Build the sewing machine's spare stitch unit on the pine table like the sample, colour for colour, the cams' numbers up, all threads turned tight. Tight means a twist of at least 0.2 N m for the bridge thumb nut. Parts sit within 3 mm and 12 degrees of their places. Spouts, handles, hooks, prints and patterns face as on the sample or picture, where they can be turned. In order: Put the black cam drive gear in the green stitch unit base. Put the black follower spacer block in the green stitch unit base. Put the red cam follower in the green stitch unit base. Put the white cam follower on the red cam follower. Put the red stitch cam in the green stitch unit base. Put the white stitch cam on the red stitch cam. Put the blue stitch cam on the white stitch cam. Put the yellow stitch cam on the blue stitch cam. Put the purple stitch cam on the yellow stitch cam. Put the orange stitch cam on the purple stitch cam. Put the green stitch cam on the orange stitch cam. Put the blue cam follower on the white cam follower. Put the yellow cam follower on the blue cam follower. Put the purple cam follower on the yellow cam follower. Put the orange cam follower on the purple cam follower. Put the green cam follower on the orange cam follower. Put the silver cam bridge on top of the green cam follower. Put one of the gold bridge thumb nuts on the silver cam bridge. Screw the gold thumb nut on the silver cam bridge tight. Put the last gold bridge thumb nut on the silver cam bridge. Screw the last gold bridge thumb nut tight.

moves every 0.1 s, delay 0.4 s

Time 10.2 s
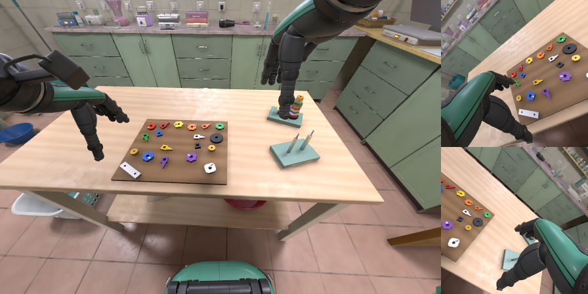C548 R521534312499600500496500600096t515488623i521606624m504606625r487607622l472604602e604511274 L436558308500600500504500400096t515512623i521394624m504394625r487393622l472396602e385567250 E499538

hold
R500496499e499502503 L500496499e499495498
R500488498501500500500e496503506 L500488499e496484495
R500480498e494499506 L500480499501500500500e495473492
R500478499e494494504 L500477499e496470491
R500481500e495492502 L500481499e497472490
R500489501499500500500e496497503 L500489501499500500500e497479492
R500498502e497504504 L500498501e497490495
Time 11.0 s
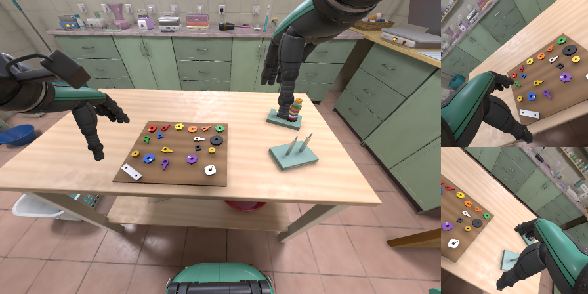C548 R521534313499600501495499600096t515488623i521606624m504606625r487607622l472604602e603515276 L436558309500600500504500400096t515512623i521394624m504394625r487393622l472396602e384567250 E499538

hold
hold
hold
hold
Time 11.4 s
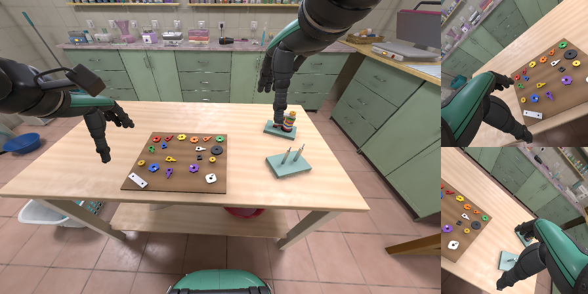C545 R521537318499600500496500600096t515488623i521606624m504606625r487607622l472604602e601522282 L436560314500600500504500400096t515512623i521394624m504394625r487393622l472396602e382565251 E499538

B500498499
L500499500 B502489492
B504474482
B506459471
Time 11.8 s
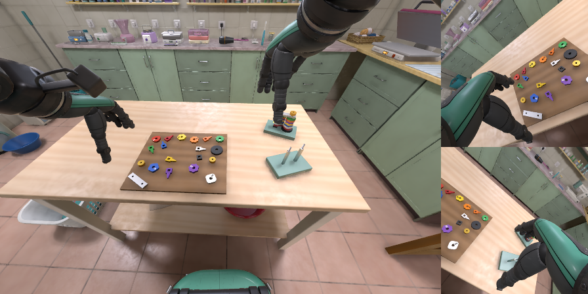C545 R521537318499600500496500600096t515488623i521606624m504606625r487607622l472604602e601523282 L436560313500600500504500400096t515512623i521394624m504394625r487393622l472396602e382564250 E499538

B507449465
B508445462
B507448465
B506458471
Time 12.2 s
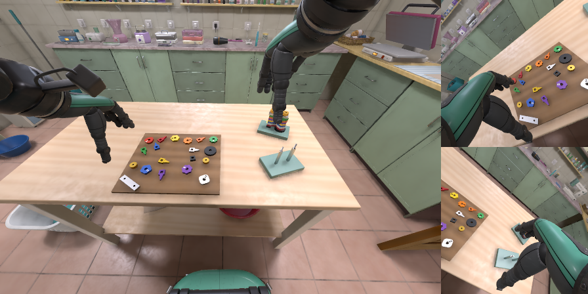C545 R521536318500600500496500600096t515488623i521606624m504606625r487607622l472604602e600523283 L436561314501600500504500400096t515512623i521394624m504394625r487393622l472396602e382564249 E499538

B504473480
B502488490
B504491492
B510481485
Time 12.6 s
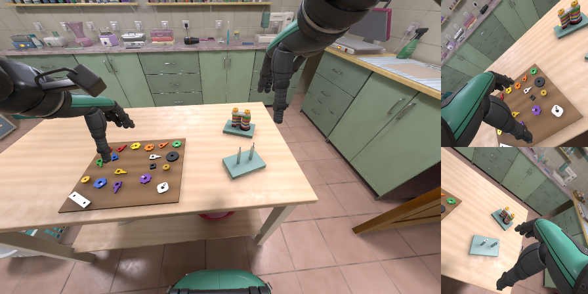C545 R521537317499600500496500600096t515488623i521606624m504606625r487607622l472604602e596523282 L435560313499600500504500400096t515512623i521394624m504394625r487393622l472396602e378564248 E499538

B516465474
B521454466
B523449462
B522451463
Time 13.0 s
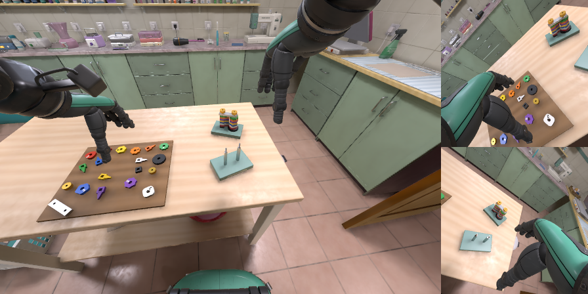C545 R521536318500600500496500600096t515488623i521606624m504606625r487607622l472604602e601523283 L436560314501600500504500400096t515512623i521394624m504394625r487393622l472396602e383564250 E499538

B518459469
B513472478
B506488489
hold
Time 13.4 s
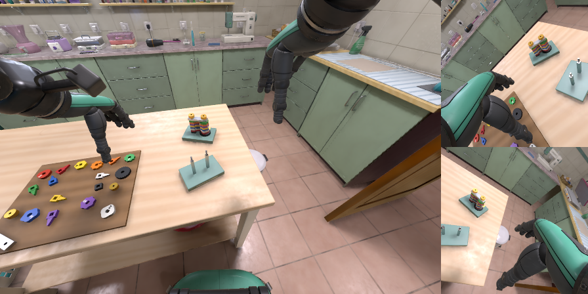C546 R521537317499600500496500600096t515488623i521606624m504606625r487607622l472604602e595523281 L435560313500600499504500400096t515512623i521394624m504394625r487393622l472396602e377564246 E499538

hold
hold
hold
hold
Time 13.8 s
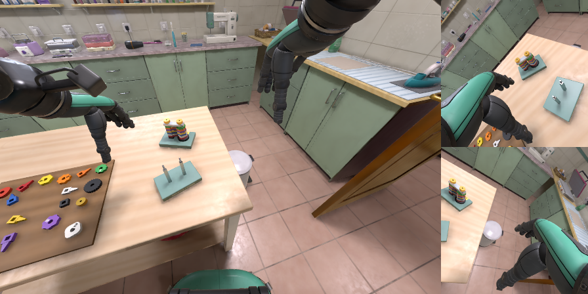C545 R521537317498600500496500600096t515488623i521606624m504606625r487607622l472604602e599523282 L435560313499600499504500400096t515512623i521394624m504394625r487393622l472396602e380564250 E499538

hold
hold
hold
hold
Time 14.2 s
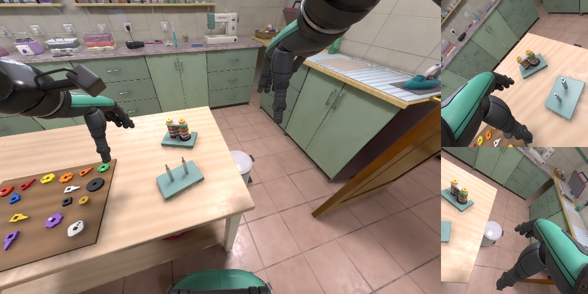C545 R521536318499600500496500600096t515488623i521606624m504606625r487607622l472604602e601523282 L436560314500600500504500400096t515512623i521394624m504394625r487393622l472396602e382564250 E499538

hold
E512500
E538500
E572501
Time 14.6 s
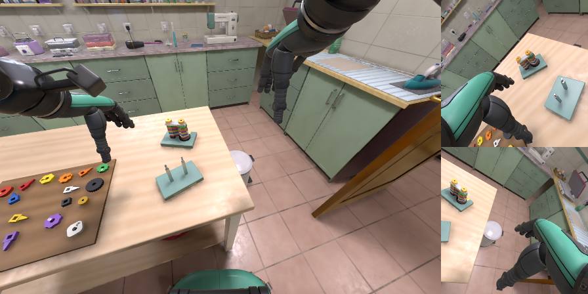C545 R521536318499600500496500600096t515488623i521606624m504606625r487607622l472604602e601523282 L436560314500600500504500400096t515512623i521394624m504394625r487393622l472396602e382564250 E499538

E604501
E627501
E638501
E635501
